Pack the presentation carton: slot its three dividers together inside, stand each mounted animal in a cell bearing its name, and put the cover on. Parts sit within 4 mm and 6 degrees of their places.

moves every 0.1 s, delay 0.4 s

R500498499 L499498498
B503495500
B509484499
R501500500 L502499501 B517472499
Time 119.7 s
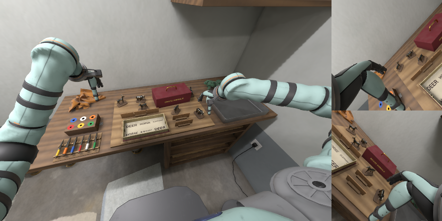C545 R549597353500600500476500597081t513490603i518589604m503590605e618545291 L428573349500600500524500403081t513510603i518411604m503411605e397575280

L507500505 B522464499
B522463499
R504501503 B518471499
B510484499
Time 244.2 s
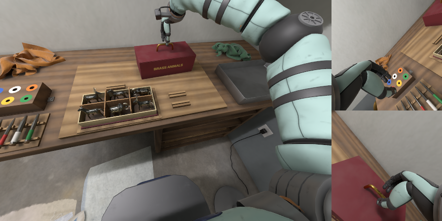C556 R503563385500600500470501595026t512520605i518559605m504559605e566526314 L378539292500600500523500403023t512478605i518443606m503443606e374518199

Rt501506500i500497500m500496500
Rt500507500i501494499m499497501
Rt500507500m499497501
Rt501508499i500494498m500497500
Rt501509499i500495499m500497501
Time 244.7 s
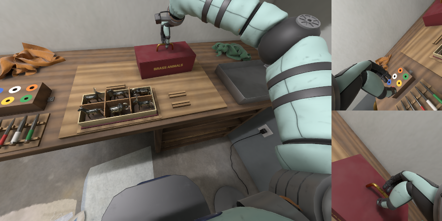C556 R503565385500600500470500595026t512520605i518559605m504559605e567527314 L378539292500600500523500403023t512478605i518443606m503443606e374518199

Rt502509498i499495499m500497500
Rt501509498i500496499m500497500
Rt501510497i499495499m500496500
Rt500510497m500496500
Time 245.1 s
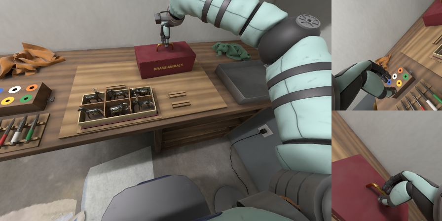C556 R503565385500600500470501595014t513528605i519553604m503555606e567527314 L378539292500600500523500403023t512478605i518443606m503443606e374518199

Rt500510496m500496499
Rm500495498
Ri500494498m501495498
R502497499
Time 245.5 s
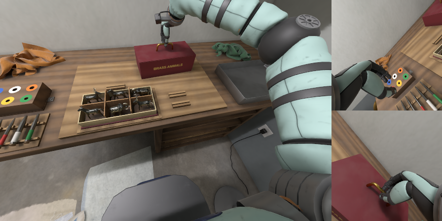C556 R503565385500600500470501595005t514534604i518550604m503552606e567527314 L378539292500600500523500403023t512478605i518443606m503443606e374518199

R502489499
R500479497
R494472487
R486469475
R481474466500501500500
R477481460
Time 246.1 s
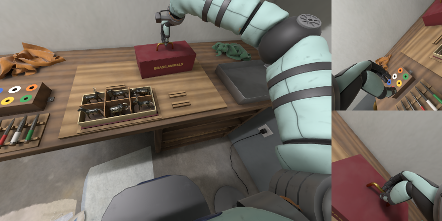C556 R503564385500600499470501595004t513534604i518550604m504550607e567526313 L378539292500600500523500403023t512478605i518443606m503443606e374518198

R476484459500501500500
R476484459500501500500
R476484458500502500500e486480493
R476484458e485480492
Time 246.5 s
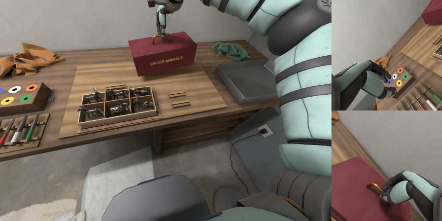C556 R497553375500600500470500595004t513534604i518550604m504550607e566519312 L378539291500600500523500403023t512478605i518443606m503443606e374518198

R476483458e482481492
R475483458499501501500e481480490
R476484458e479481489
R476484458500501500500e477482488
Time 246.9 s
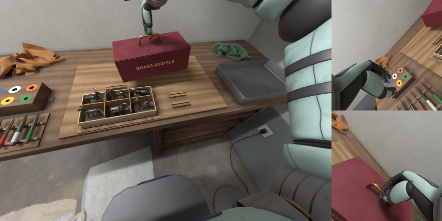C556 R486546357501600501472500596004t513534604i518550604m504550607e563511309 L378539291500600500523500403023t512478605i518443606m503443606e374518199

R476484458500501500500
R477483459500501500500
R478484460500501500500
R479487464499501500500
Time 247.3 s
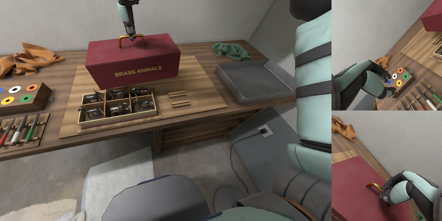C556 R475540339500600500474500596004t513534604i518550604m504550607e556502304 L378539292500600500523500403023t512478605i518443606m503443606e374518199

R487498476499501500500
R495508489
R500509497
R502507499
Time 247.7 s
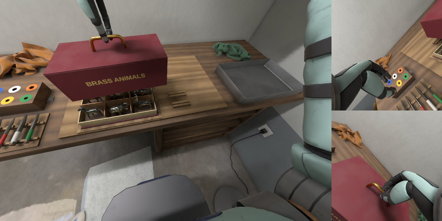C556 R464533322500600501475499597004t513534604i518550604m504550607e545493297 L378539292500600500523500403023t512478605i518443606m503443606e374518199

R502505499
R501504499
R501502499
hold
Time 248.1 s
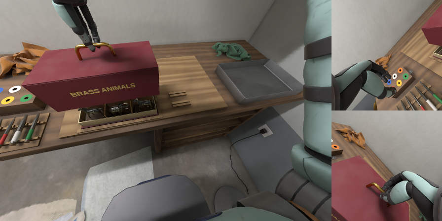C556 R460535315500600500476500597004t513534604i518550604m504550607e541492295 L378539292500600500523500403023t512478605i518443606m503443606e374518199

hold
hold
R503501498502501503500
R504505497504501505500
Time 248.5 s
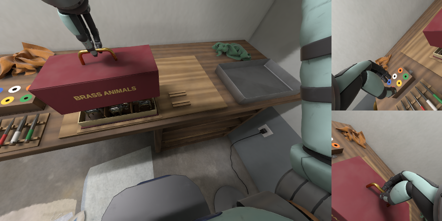C556 R460538315501600500476500597004t513534604i518550604m504550607e541493296 L378539292500600500523500403023t512478605i518443606m503443606e374518199

R504510497504500505500
R503515498503500503500
R502518499
R501519499
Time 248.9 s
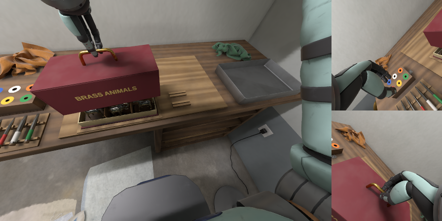C556 R460539315499600501477499597004t513534604i518550604m504550607e542493296 L378539292500600500523500403023t512478605i518443606m503443606e374518199

R501514499
R502508499
R502505499
R502503499500500501500
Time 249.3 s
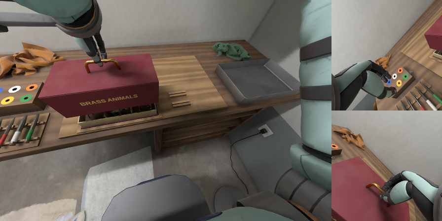C556 R460546315494600506477493597004t513534604i518550604m504550607e543494298 L378539292500600500523500403023t512478605i518443606m503443606e374518199

R501501499
R501499499
hold
hold
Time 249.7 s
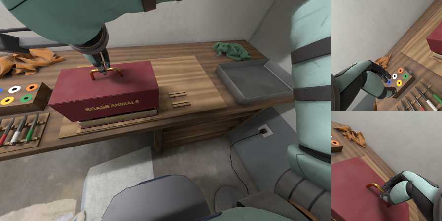C556 R460551315494600506477493597004t513534604i518550604m504550607e542496299 L378539292500600500523500403023t512478605i518443606m503443606e374518199

R502499499
R501501499500500501500
R501503499
R501504499
